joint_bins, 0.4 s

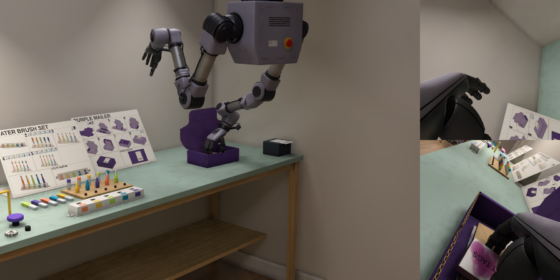R joints 24 -4 49 36 -73 -95, 476 -119 42, 0 2 -100, 7 100 2, 45, tips 14 15 124, 23 75 126, 5 75 125, -13 75 122, -33 70 110. L joints 24 2 132 17 -103 -28, 522 237 495, 36 11 -93, -78 58 -24, 96, tips 15 19 119, 27 -112 121, 5 -114 121, -17 -114 118, -41 -109 99. Torso joints 751. Base. Camera -1778 1693 693, 77 -61 -19, -62 -79 0

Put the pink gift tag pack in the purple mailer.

130 128 123 129 130 126 83 127 117 130 129 134 129 128 132 128 128 130 128 128 128 128 128 128 128 128 128 128 254 128 128 128 128 128 128 128 128 128 128 128 128 128 128 128 128 128 128 128
